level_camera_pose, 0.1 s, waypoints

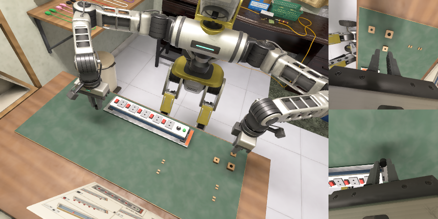R -206 622 497, -1 100 0, -96 -1 28, 18. L 321 595 325, 0 100 0, -41 0 -91, 18. Base. Camera 728, 8 78 62, 99 -11 0
R449656374499600500404499528018 L580649331500600500459500409018 B500500500

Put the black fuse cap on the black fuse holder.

R473656370500600500400500503015
